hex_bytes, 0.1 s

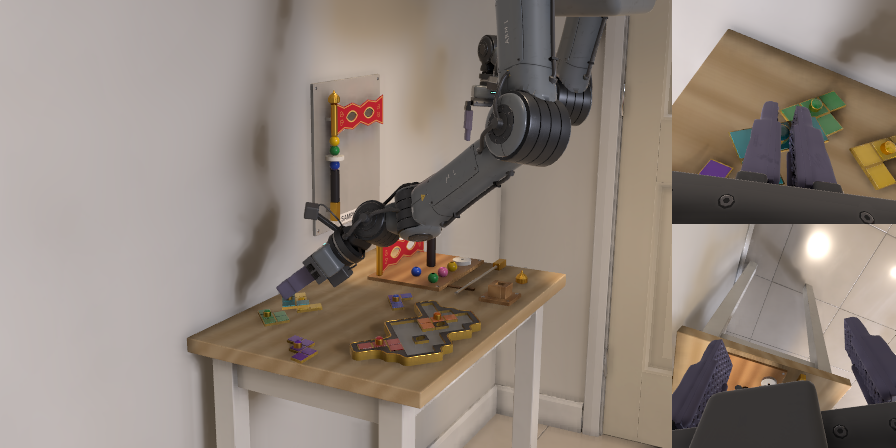R 370 327 2202, -6 100 -6, 100 6 1, 94. L -91 496 1538, -76 61 23, 29 0 96, 12. Base. Camera 1333, 0 24 97, 100 1 0

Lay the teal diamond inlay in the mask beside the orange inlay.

80080080080080080000076C88B73E81A7FE7EEFF3800800800
